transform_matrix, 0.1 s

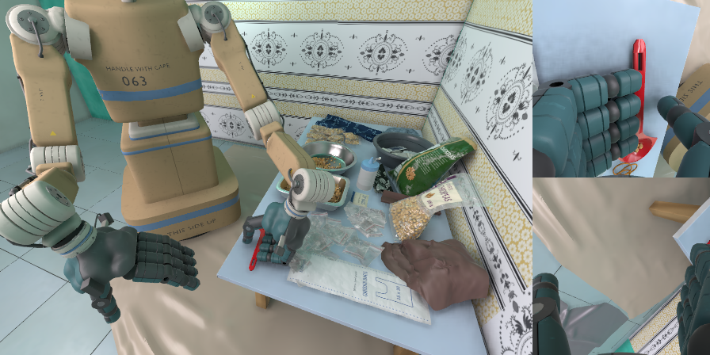R 697 -109 77, 8 35 -93, 0 94 35, 156, tips 0 -96 181, 43 93 184, 14 93 184, -14 93 184, -43 93 184. L 652 190 9, -26 -30 -92, -57 -72 40, 24, tips 0 60 180, 43 11 166, 14 11 166, -14 11 166, -43 11 166. Camera 1057 17 575, -74 32 -59, 40 92 -1
right matrix: -0.997 0.000 0.082 0.697 0.028 0.938 0.346 -0.109 -0.077 0.347 -0.935 0.077; gripper: 0.156; thumb: 0.000 -0.096 0.181; index: 0.043 0.093 0.184; middle: 0.014 0.093 0.184; ring: -0.014 0.093 0.184; little: -0.043 0.093 0.184
left matrix: 0.779 -0.573 -0.255 0.652 -0.627 -0.718 -0.302 0.190 -0.011 0.395 -0.919 0.009; gripper: 0.024; thumb: 0.000 0.060 0.180; index: 0.043 0.011 0.166; middle: 0.014 0.011 0.166; ring: -0.014 0.011 0.166; little: -0.043 0.011 0.166

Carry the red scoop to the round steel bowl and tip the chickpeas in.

left matrix: 0.779 -0.573 -0.256 0.652 -0.627 -0.718 -0.302 0.190 -0.011 0.395 -0.919 0.012; thumb: 0.000 0.061 0.180
